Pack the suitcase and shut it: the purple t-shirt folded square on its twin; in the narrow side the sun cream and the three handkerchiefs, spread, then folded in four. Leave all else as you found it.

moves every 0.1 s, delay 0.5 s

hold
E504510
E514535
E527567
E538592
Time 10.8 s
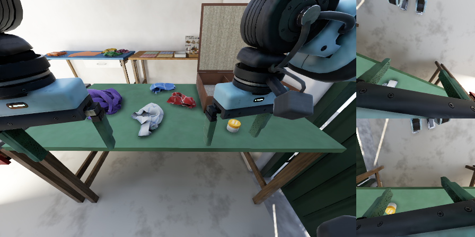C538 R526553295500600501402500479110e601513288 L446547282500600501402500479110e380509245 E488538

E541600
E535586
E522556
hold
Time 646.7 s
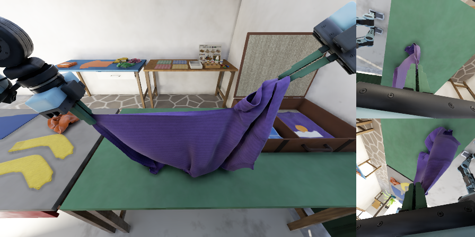C539 R559526318443577528543557430003e627535260 L430557315523595519486484598003e365544266 E500539

R506455500506498511500e495491505 L499455501505498486500
R505455500503500513500e494489505 L500455501505499485500e499495498
R504454500502501514500e493487505 L499454501504499485500e501492500
R504454501502501514500e492486505 L499454501504499485500
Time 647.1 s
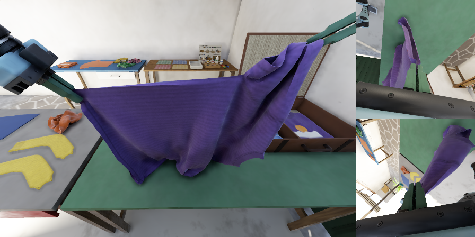C539 R563507319431564534538572442003e628533259 L428537317541586529479478595003e363541262 E500539

R504452499503500514500 L500453500505499484500
R504458500502500514500 L500459500504499484500
R503465500502501514500 L499466501504499485500
R502474500502501513500 L499475501504499486500
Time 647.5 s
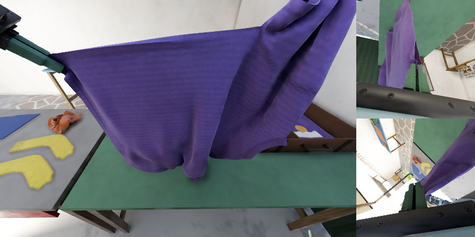C539 R565490319421550537527581449003e625528261 L428520317556575536472476593003e362537261 E500539

R502486500501500508500 L499486501502499491500
hold
R501500501500500501500
hold
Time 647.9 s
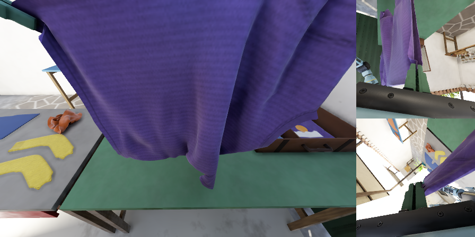C539 R566468318412529538507587451003e622522263 L428498317573555541465478591003e364533262 E500539

E500499
E500486
E500464
E500447
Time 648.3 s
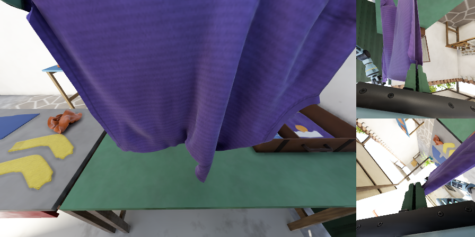C539 R566463318410520539499588453003e621521264 L428492317578546543462479590003e363534262 E500539

E500450
hold
hold
hold
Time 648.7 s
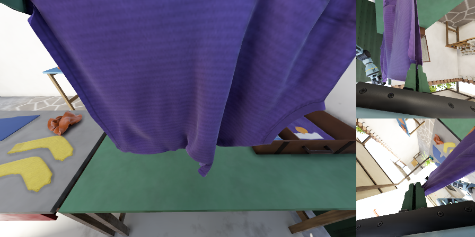C537 R566463318410519539498588453003e621522264 L428493317578546543462479590003e363535261 E500537

hold
hold
hold
hold
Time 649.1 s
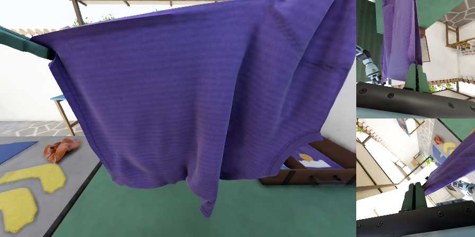C526 R567468317410519539498588453003e621527262 L428498316578546543463479590003e363540261 E500526

hold
hold
hold
hold
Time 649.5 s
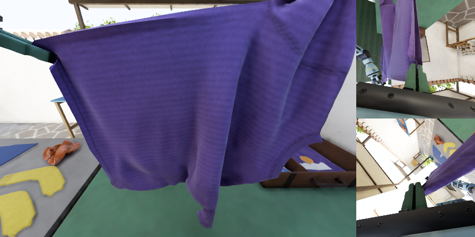C526 R567468317410519539498588453003e621527262 L428498316578546543463479590003e363540260 E500526

hold
hold
hold
hold
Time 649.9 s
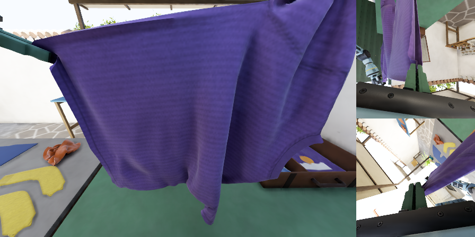C526 R567468317410519539498588453003e621527262 L428498316578546543463479590003e363540260 E500526

hold
hold
hold
hold
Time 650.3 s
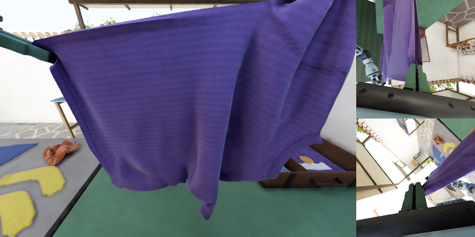C526 R567468317410519539498588453003e621527262 L428498316578546543463479590003e363540260 E500526

hold
hold
hold
hold
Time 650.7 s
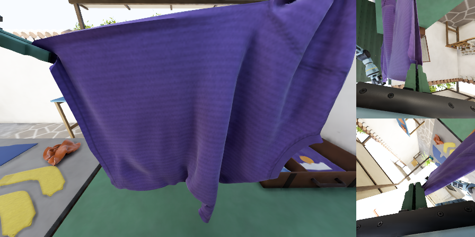C526 R567468317410519539498588453003e621527262 L428498316578546543463479590003e363540260 E500526

hold
hold
hold
hold
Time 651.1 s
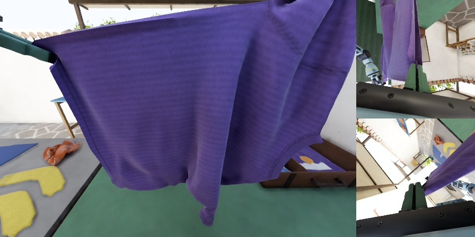C526 R567468317410519539498588453003e621527262 L428498316578546543463479590003e363540260 E500526

hold
hold
hold
hold
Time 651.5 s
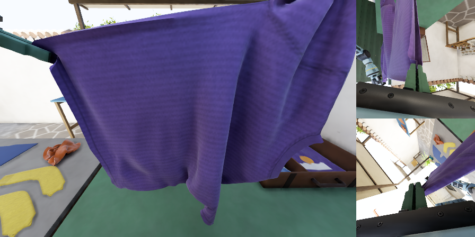C526 R567468317410519539498588453003e621527262 L428498316578546543463479590003e363540260 E500526

hold
hold
hold
E500506
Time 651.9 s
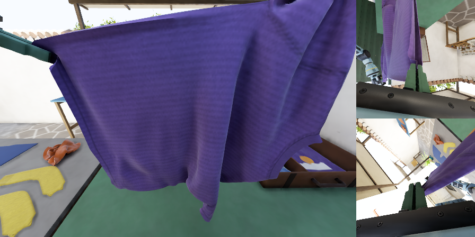C526 R567468317410519539498588453003e621527262 L428498316578546543463479590003e363540260 E500526

E500526
E500549
E500562
E500552
hold
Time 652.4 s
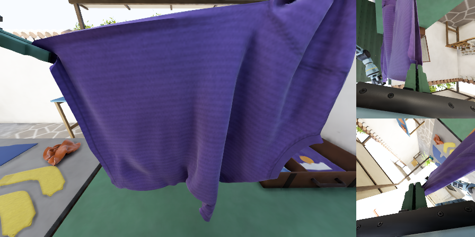C526 R567468317410519539498588453003e621527262 L428498316578546543463479590003e363540260 E500526

hold
hold
hold
hold
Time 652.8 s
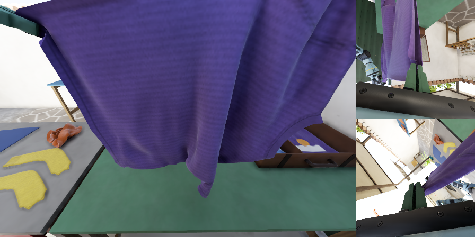C535 R566464318410519539498588453003e621523263 L428494317578546543462479590003e363536261 E500535

hold
hold
B497500500
B486500500
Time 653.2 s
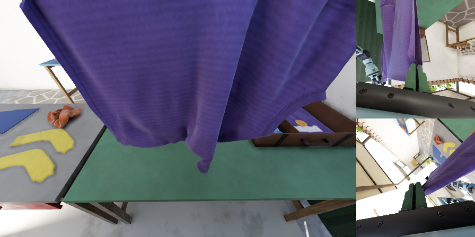C541 R566461319410519539498588453003e621520264 L428491317578546543462479590003e363533262 E500541

R501501498 L499501498 B471500500
B459500500
B457500501
B465500501
B482500500
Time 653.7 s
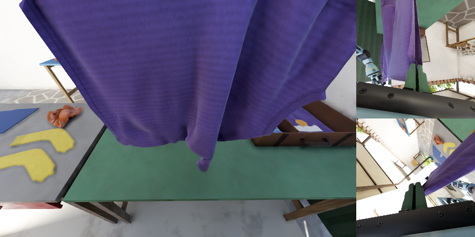C542 R566462319410519539498588452003e621520264 L428492317578546543462480590003e363533262 E500541

hold
hold
hold
hold
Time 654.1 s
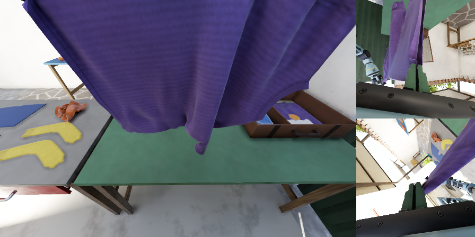C541 R566461319410519539498588453003e621521268 L428491317578546543462479590003e363533266 E500541

hold
hold
hold
hold
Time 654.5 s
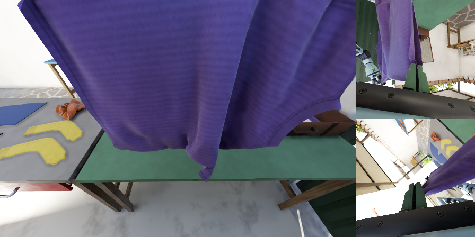C542 R566462319410519539498588452003e621520263 L428492317578546543462480590003e363533261 E500541

hold
R500499499 L500500499500500500500
R499500497497499501500 L499500497500501500500
R496502493491498502500 L498500494499504500500
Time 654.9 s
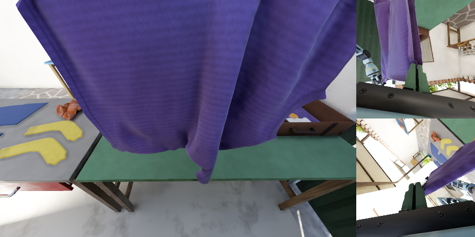C541 R566461319410519539498588453003e621521265 L428491317578546543462479590003e363533262 E500541

R494503488487498503500 L496500489498505500500
R491502484485498503500 L495500485498505500500
R490503480485497503500 L494500481498506500500
R489504477485497503500 L493500478498506500500
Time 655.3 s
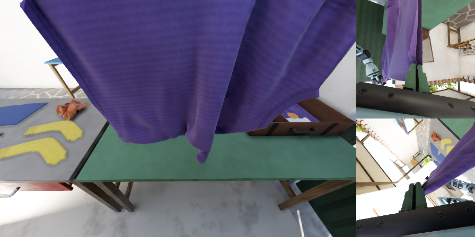C541 R566461319410519539498588452003e621520265 L428491317578546543463479590003e363533262 E500541

R489506475485498504500 L493501477498506500500
R488506474486497504500e509505490 L493501475498506500500
R488506473486497503500 L492501474498506500500e492501487
R488507473485497503500 L492501474497506500500e492501486
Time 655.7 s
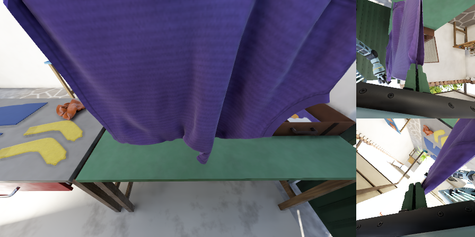C541 R563462313408522532496577436003e621520264 L427491312581546536469481593003e363533261 E500541

R487510471486497502500 L492504472497505501500e493503487
R487515468487497501500 L491510469497505503500e491507484
R488520468487497500500 L490516469496506503500
R489526472487496499500 L491523472495506503500
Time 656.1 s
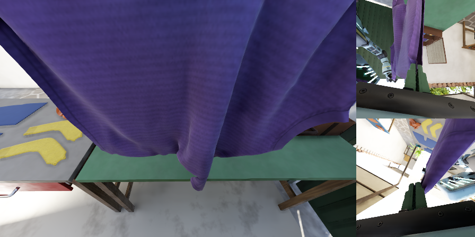C541 R558463304406522525495564423003e623522261 L424490303584546528477484596003e361534258 E500541

R492530481490497496500 L493528481496505506500
R496535492492498492500 L496532492496503509500
R498540499493499490500 L498536499496502511500
R498543500494499489500 L498541501496501512500
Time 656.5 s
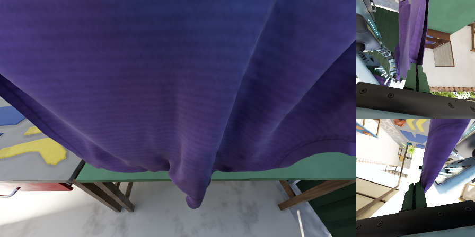C541 R552468290404523515496545411003e627524257 L420493289585549519486487598003e357535252 E500541

R499546500495499489500e507511488 L497545500497501513500e494505482
R499549499495499489500e509510486 L497549499497501513500
R499550499495500489500 L498550499496501512500
R500550500495500489500 L499551500496501512500
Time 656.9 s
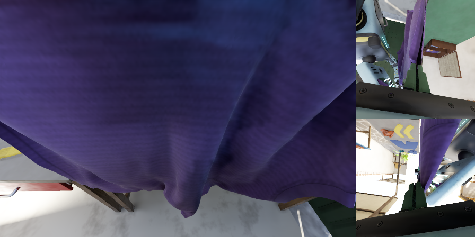C541 R549481283405532509502532405003e631529252 L418505282581558511492493599003e353540244 E500541

R500549501495499490500 L499550500497501512500
R500548501495499490500 L499548500497501512500
R500547500496498489500 L499547500497501512500
R501547500500496488500e502504495 L500547500498501511500
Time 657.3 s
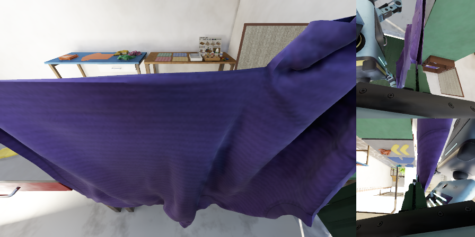C541 R548502283412547505507524403003e634534248 L417526282568573506495497600003e351542237 E500541

R501548501502494488500 L500548501498501510500
R500548502503493488500 L500548501498501510500
R500550503503493488500 L500549502499501510500
R500550503503493488500 L500550502499502510500
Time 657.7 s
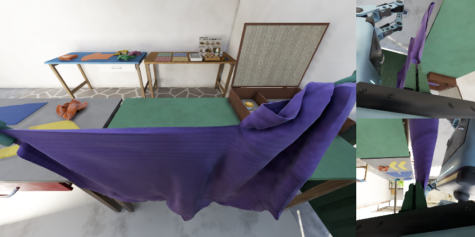C541 R548524283420560500511515402003e636539243 L417547282554584501496501600003e350544231 E500541

R500549502503493488500 L499549502498502510500
R500547502503493488500 L500547503499501510500
R501542503503493488500e496505510 L500542503499501511500e502510513
R501537503503493488500 L500537502499501511500e504511516
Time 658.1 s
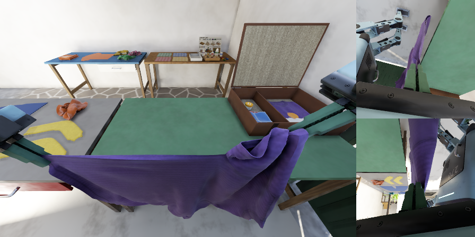C541 R548545284432573495523515404003e637542243 L417569283540591497497504600003e349546229 E500541

R500532502503493488500 L500532502499501510500
R500526501503493488500 L500526501498501510500
R500515502503494491500 L500516501499501508500
R500507501 L500507501
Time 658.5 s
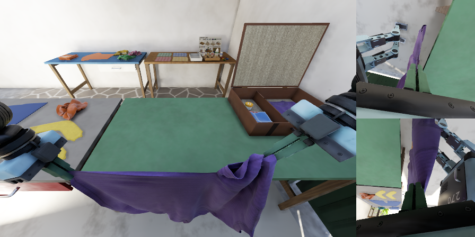C541 R548564284445583492535514407003e636546246 L417588284528596495499506600003e350550232 E500541

L500501500500500501500
hold
hold
hold
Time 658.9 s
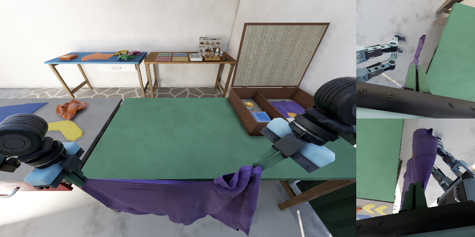C541 R548579285464593491548510413003e633548252 L417603284511599492500509600003e352556239 E500541

hold
hold
hold
hold
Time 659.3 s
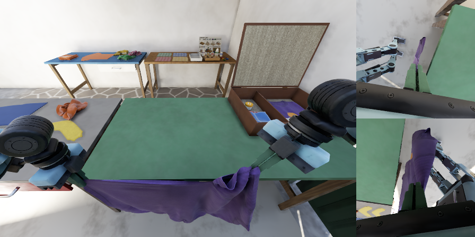C541 R548580286466594491549510413003e632549254 L417604285509599492500509600003e353557241 E500541

hold
hold
hold
hold
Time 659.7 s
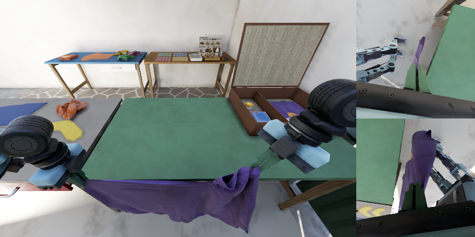C541 R548580286466593491549510413003e632549254 L417604284509599492500509600003e353557241 E500541

hold
hold
hold
hold
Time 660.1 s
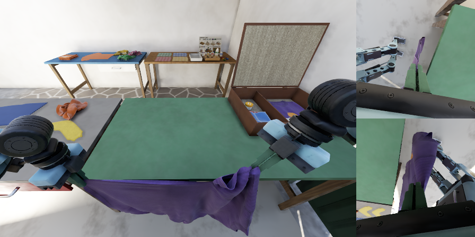C541 R548580286466593491549510413003e632549254 L417604284509599492500509600003e353557241 E500541

hold
hold
hold
hold
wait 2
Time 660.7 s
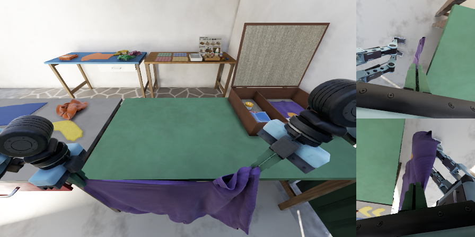C541 R548580286466593491549510413003e632549254 L417604284509599492500509600003e353557241 E500541

hold
R500506506502497499500 L500505504499500501500
R500512512504495498500 L500511509498500501500
R500517518504494498500 L500516512497500501500
R500518522504494498500 L500518515
R499521525504494498500e492506512 L500519517498500501500
R499523528505494498500e492506512 L500520518498500501500
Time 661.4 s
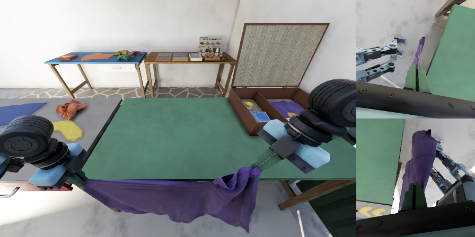C541 R548580286466593491549510413003e632549254 L417604284509599492500509600003e353557241 E500541

R500524530505494498500 L500520520498501501500
R500524530505493498500 L500520521498501501500
R499521530505494498500 L500517521498500501500
R499521529505494498500 L500515520498500501500
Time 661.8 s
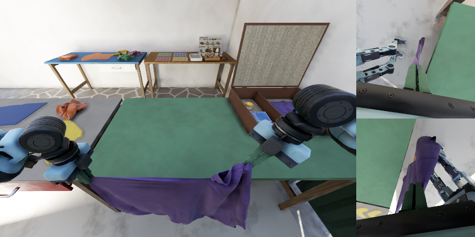C541 R548586292468595493556513418003e630551258 L417609288507599488499512599003e355561246 E500541

R499519530505494498500 L500512520
R499519531505494497500 L500511521499500501500
R499519532506494497500 L500511523
R499520535506494497500e486505514 L500511525500500501500
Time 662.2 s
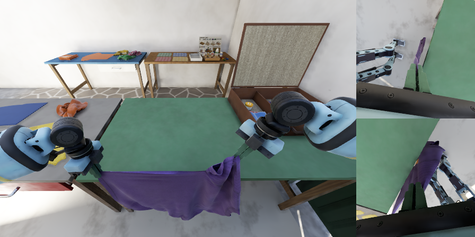C541 R548597306472596497565517426003e626555264 L417619298506599485500515599003e359567252 E500541

R499520537506495497500e484504515 L500511526500500501500
R499519537506495497500 L500510526499500501500
R500519537506494497500 L500510526
R500519537506494497500 L500509526500500501500
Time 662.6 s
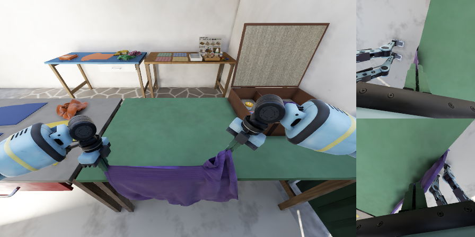C541 R547605317475597501571519432003e620560270 L417624306505598482500518598003e364571259 E500541

R499517535505495497500 L500509525500500502500
R499516533505495497500 L500508524
R499514530506494497500 L500506522500500501490
R499512526506494497500 L500505519500500501500
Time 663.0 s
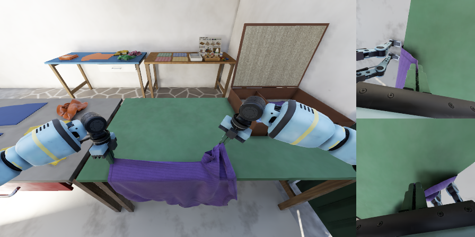C541 R547614333479598507578521440003e613562277 L417629317504598481500519598003e371574266 E500541

R500509522506494497500 L500504515
R500507517506495498500 L500503512500500501500
R500504510504497499500 L500501507
R500501503
